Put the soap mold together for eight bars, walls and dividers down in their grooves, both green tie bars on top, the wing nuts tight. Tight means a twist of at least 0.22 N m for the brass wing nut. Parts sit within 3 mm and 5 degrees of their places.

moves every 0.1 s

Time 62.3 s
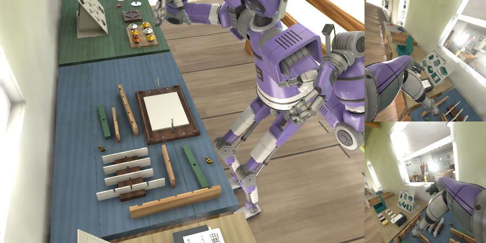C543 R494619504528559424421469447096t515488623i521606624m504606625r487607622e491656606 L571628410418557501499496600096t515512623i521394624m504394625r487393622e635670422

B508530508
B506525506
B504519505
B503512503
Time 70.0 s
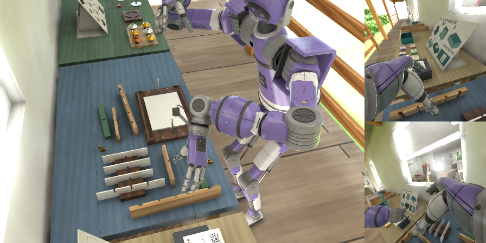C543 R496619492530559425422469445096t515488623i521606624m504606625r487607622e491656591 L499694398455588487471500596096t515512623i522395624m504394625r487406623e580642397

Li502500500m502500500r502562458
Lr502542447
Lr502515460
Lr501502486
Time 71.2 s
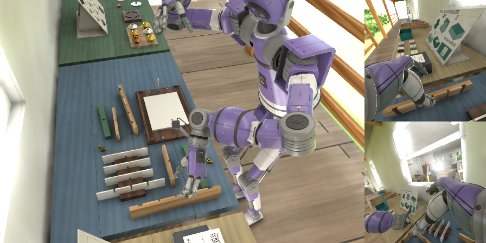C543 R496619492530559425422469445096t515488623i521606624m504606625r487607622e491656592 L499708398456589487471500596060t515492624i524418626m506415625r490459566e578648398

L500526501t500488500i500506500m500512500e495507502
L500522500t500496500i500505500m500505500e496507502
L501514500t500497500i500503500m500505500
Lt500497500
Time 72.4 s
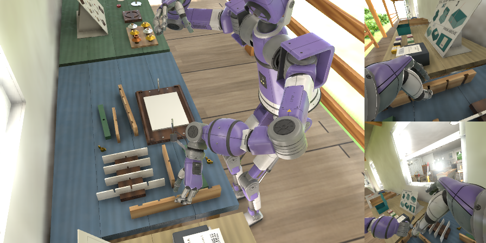C543 R495619492530559425422469445096t515488623i521606624m504606625r487607622e491656592 L496723399455589487471500596026t515475624i524435625m506434625r490460566e573654400

L496514499t500496500i500505500m500505500
Lt500496500i500505500m500505500
Lt500496500i500505500m500505500
L500500500500500501500t500496500i500505500m500505500
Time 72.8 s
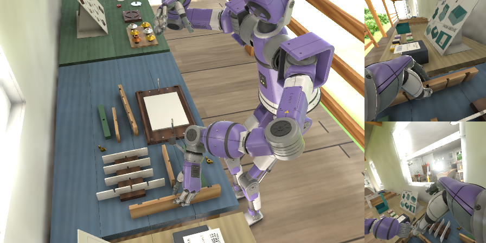C543 R496619492530559425422469445096t515488623i521606624m504606625r487607622e491656592 L496725398455588486471500596015t515470624i524440626m506439625r490460566e572655400

Lt500496500i500505500m500505500
Lt500499500i500502500m500501500
Lt500493498i499503498m500503498r500500498
Lt501486495i498506497m500505497r500500497
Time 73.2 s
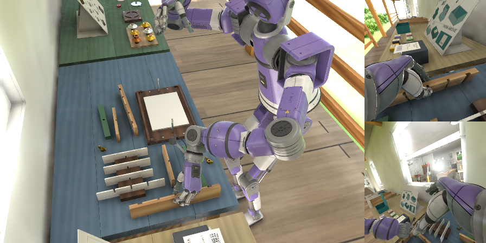C543 R496619492530559425422469445096t515488623i521606624m504606625r487607622e491656592 L496726398455588486471500596013t515469624i524442625m506441625r490460565e572655400

Lt501482494i498508497m500507496r500500497
Lt501484495r500500497
L500499500i499509497m499508497r500500497
L500494500r500500497
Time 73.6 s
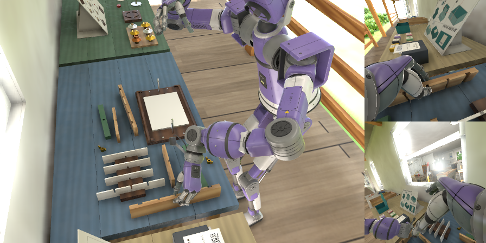C543 R496619492530559425422469445096t515488623i521606624m504606625r487607622e491656592 L496726398455588487471500596011t515468624i524442625m506441625r490460562e572656400

L500488500r500500497e501492498
L500482500e502489498
L500480500t502484495r500499497
L500486500
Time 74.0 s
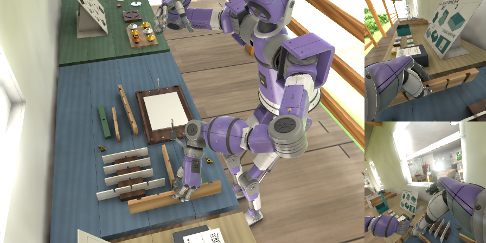C543 R496619492530559425422469445096t515488623i521606624m504606625r487607622e491655592 L496718398455588486471500596011t515468624i524442625m505442625r490459558e573652400

hold
Lr500499499
hold
Lr500501503
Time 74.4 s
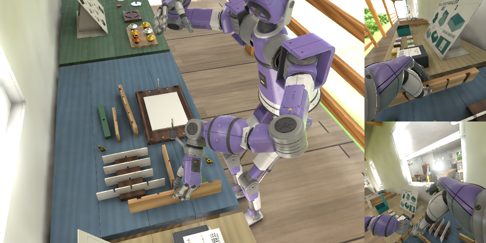C543 R495619492530559425422469445096t515488623i521606624m504606625r487607622e491656592 L496718398455588486471500596011t515468624i524442625m505442625r490458557e573652400

Lr500501502
Lr500501502
Lr500502502
hold
hold
Lr500502501
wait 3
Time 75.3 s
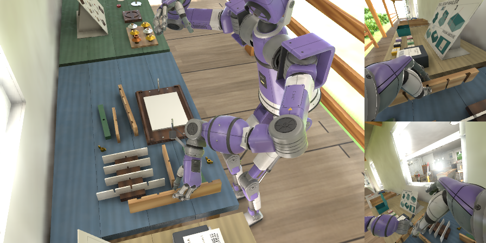C543 R495619492530559425422469445096t515488623i521606624m504606625r487607622e491656592 L496718398455588487471500596011t515468624i524442625m505442625r490463562e573652400

L499490505500503500500
L496481513500506500500
L491480526500511500500
L488487538501515500500e490494503
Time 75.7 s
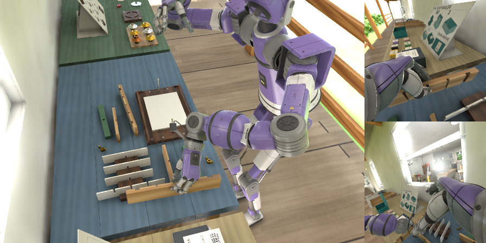C543 R496619492530559425422469445096t515488623i521606624m504606625r487607622e491656592 L494713404454588491480500598011t515468624i524442625m505442625r490463562e573650399

L486490544501518500500e488493504
L485491546501519500500e486495506
L485492545501519500500e485497507
L485494546501519499500e483498508
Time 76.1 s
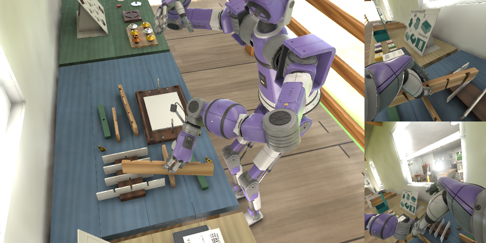C543 R496619492530559425422469445096t515488623i521606624m504606625r487607622e491656592 L487709423453588504506499600011t515468624i524442625m505442625r490463562e567648402

L485495545501519500500e484499508
L485494546501519500500e483498509
L486497545501518500500e481498511
L484497545501519500500e480497512
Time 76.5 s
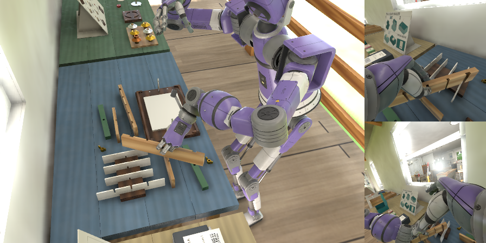C543 R495619492530559425422469445096t515488623i521606624m504606625r487607622e491656592 L482707440456589515529498596011t515468624i524442625m505442625r490463562e560647405

L484497545501519500500e481497512
L485499545501519500500e480501515
L485500545501519500500e480501516
L485502545501519499500e480501516
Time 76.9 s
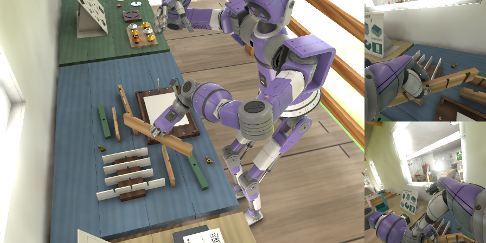C543 R496619492530559425422469445096t515488623i521606624m504606625r487607622e491656592 L474707462463588529557497582011t515468624i524442625m505442625r490463562e551647411

L484502545501519499500e479501519
L484502545501518500500e480502519
L484504546501518500500e480502521
L485507546501519500500e480504522
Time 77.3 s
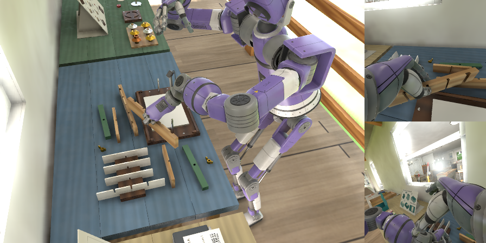C543 R495619492530559425422469445096t515488623i521606624m504606625r487607622e491656592 L467709481474589538576495564011t515468624i524442625m505442625r490463562e542647419

L484506546501519500500e480503525
L484508545500519500500e480504527
L484508545500518500500e481504529
L485511543501517499500e482507529
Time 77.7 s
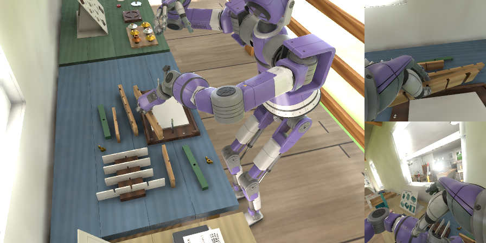C543 R495619492530559425422469445096t515488623i521606624m504606625r487607622e491656592 L461712501486589544591494541011t515468624i524442625m505442625r490463562e533649431

L488513533501513500500e487509524
L492517521500509500500e492511517
L497511508500504500500e497507508
L500505502e499503502
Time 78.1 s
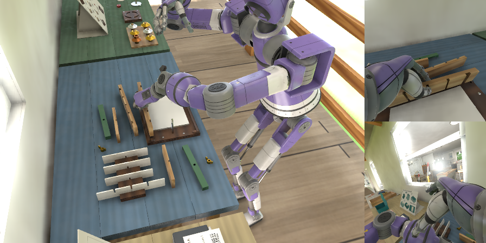C543 R495619492530559425422469445096t515488623i521606624m504606625r487607622e491656592 L457718511493589546596493527011t515468624i524443625m505442625r490463562e529652438

hold
hold
L500501499500500501500
L501504499500500502500
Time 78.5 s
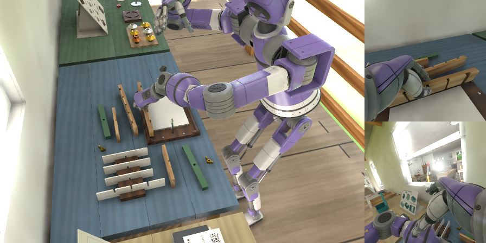C543 R495619492530559425422469445096t515488623i521606624m504606625r487607622e491656592 L457718511492588546596494527011t515468624i524442625m505442625r490463562e529653438

L501506499
L501507499
L500507500
L500506500
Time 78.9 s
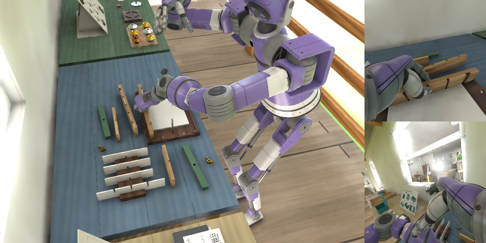C543 R495619492530559425422469445096t515488623i521606624m504606625r487607622e491656592 L458721511491588546596495527011t515468624i524442625m505442625r490463562e530655438

L500503500
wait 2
Lt501488497i499506498m500506498r500501501
L500500500t500496499i500502499m500502499
Lt500501500i500499500m500499500r500499500
L500498500t500501500i500499500m500499500r500499499
L499490500t500502500i500498500m500498500
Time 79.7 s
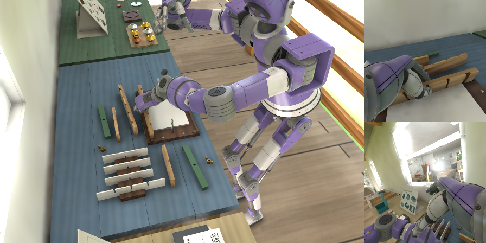C543 R495619492530559425422469445096t515488623i521606624m504606625r487607622e491656592 L458721511491588546596495527014t515470624i524441626m506440626r490462562e530655438

L496480501t500502500i500498500m500498500
L485476504500498501500t500506500i500493500m500493500r500500501e494483509
L473478508500496502500t500511500i499487500m500488500r500499503
L463487511499495503500i499487500m500488500r500498504
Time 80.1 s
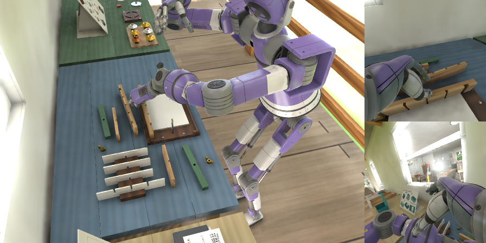C543 R496619492530559425422469445096t515488623i521606624m504606625r487607622e491656592 L451712512489588546595497530027t515476624i524434625m506433626r490462562e528650442

L461499512499495503500t500505500r500498503
L469509509499496503500i500497500
L482513505500497502500r500499501
L492510502m501500500
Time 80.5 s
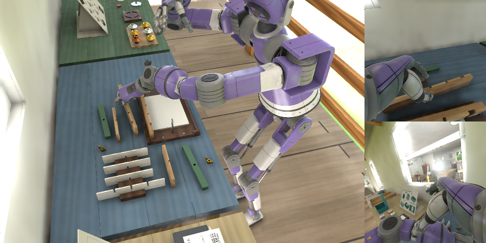C543 R495619492530559425422469445096t515488623i521606624m504606625r487607622e491656592 L439715516484588544594500535040t515481624i524426625m506426626r490460566e524654453

hold
hold
hold
L499508501t500495500i500505500m500506500e501512503
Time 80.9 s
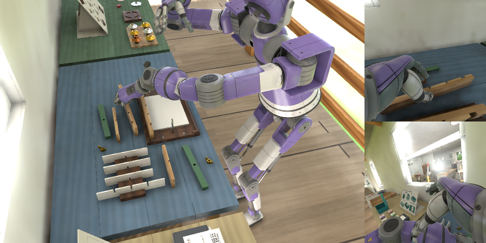C543 R496619492530559425422469445096t515488623i521606624m504606625r487607622e491656592 L438716516483588544594500535040t515481624i524426625m507426626r490460566e524655454

L497515503499500500500e503521506
L497519504i500505500m500506500e503525509
L498517504t500496500i500506500m500506500e503522509
L499516504i500505500m500506500e503518508
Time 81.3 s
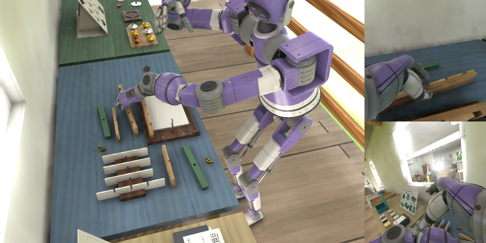C543 R495619492530559425422469445096t515488623i521606624m504606625r487607622e491656592 L437723517483589544594500535026t515475624i524433626m507434626r490460566e525664457

L499515503t500496500i500506500m500506500e503515507
L499509502t500496500i500506500m500506500
Lt500496500i500506500m500506500
Lt500496500i500506500m500506500
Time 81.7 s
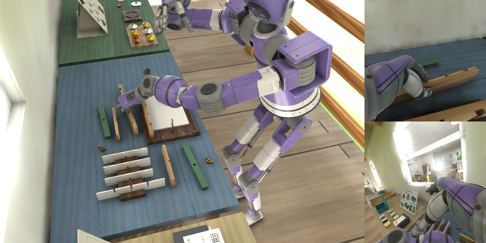C543 R495619492530559425422469445096t515488623i521606624m504606625r487607622e491656592 L437726518483588544594500535015t515471624i524440626m507441626r490460566e525668459

Lt500496500i500506500m500506499
Lt499500500i500506500m500501499
Lt500495499i499502499m499503498
Lt501488497i499504498m499506498r500500498
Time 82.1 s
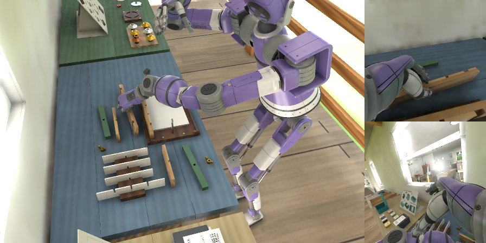C543 R496619492530559425422469445096t515488623i521606624m504606625r487607622e491656592 L437726518483588544594500535013t515471625i524443626m506443625r490460566e525668459

Lt502481494i498506496m499508496r500500497
Lt502481494i498508497m499509496
Li498509497m499510496r500500497e501504500
L500494500r500500497
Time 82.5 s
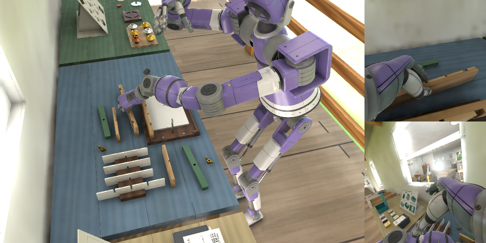C543 R495619492530559425422469445096t515488623i521606624m504606625r487607622e491656592 L437726518483588544593500536011t515469624i523443626m506443626r490460562e526668459

L500488500
L500482500r500500497
L500481500
L500486500t501482494m500510495r500499497
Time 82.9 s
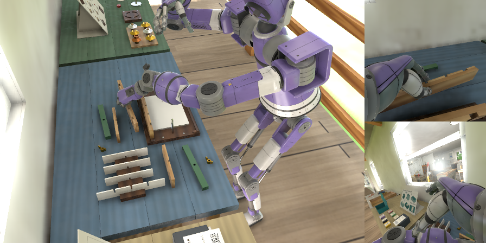C543 R495619492530559425422469445096t515488623i521606624m504606625r487607622e491656592 L437720518483588543593501535011t515469624i523443626m506443626r490460559e525666458

hold
hold
Lr500499499
Lr500501503
hold
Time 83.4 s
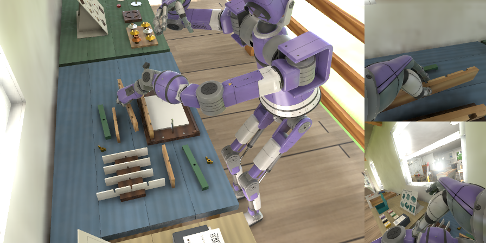C543 R495619492530559425422469445096t515488623i521606624m504606625r487607622e491656592 L437719518483588544594500535011t515469624i524443626m506443626r490458557e525665457

Lm500509496
Lr500502501
Lr500502501
hold
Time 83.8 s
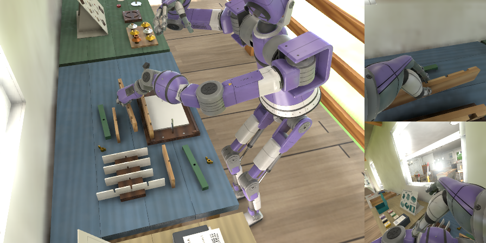C543 R495619492530559425422469445096t515488623i521606624m504606625r487607622e491656592 L437719518483588544594500535011t515469624i524443626m507443626r490461560e525665457

Lr500501502
hold
hold
hold
L500487500
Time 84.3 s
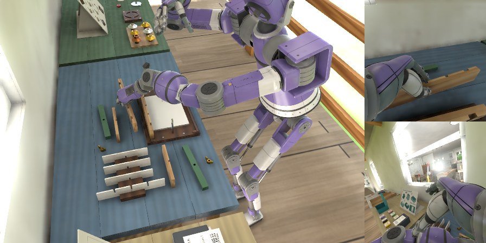C543 R495619492530559425422469445096t515488623i521606624m504606625r487607622e491656592 L437718518483588544593500535011t515469624i524443626m507443626r490462563e525665457

L503473500
L512462500e499479484
L523460501500501500500e501477477
L536467502499502500500e505482473
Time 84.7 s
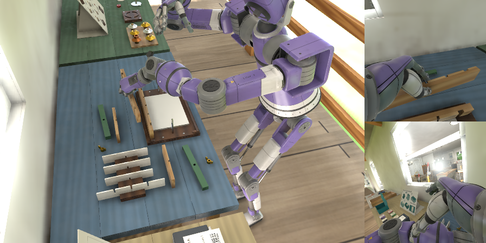C543 R495619492530559425422469445096t515488623i521606624m504606625r487607622e491656592 L441705518483588544594501535011t515469624i524443626m507443626r490462563e525658451

L547476502e508489471
L553485503500502499500e509493473
L555492503500503499500e509497476
L555497503499503499500e509500480
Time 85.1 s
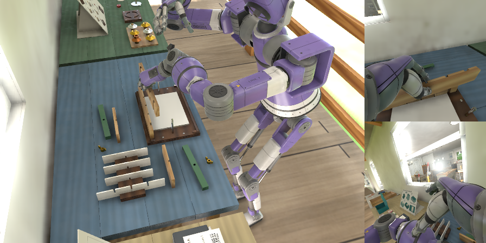C543 R495619492530559425422469445096t515488623i521606624m504606625r487607622e491656592 L465697520484589543595501532011t515469624i524443626m507443626r490462563e529655440

L555501503499502499500e508502484
L555505503499502498500e507504488
L555509503499503498500e506506491
L551514503e506511494
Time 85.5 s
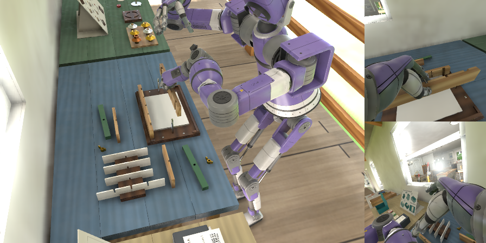C543 R496619492530559425422469445096t515488623i521606624m504606625r487607622e491656592 L488700522486589543596501529011t515469624i524443626m507443626r490462563e532656434

L546522503499502499500e505516497
L534529502e505520499
L522533501500501499500e505522500
L512532501500501499500e506521500
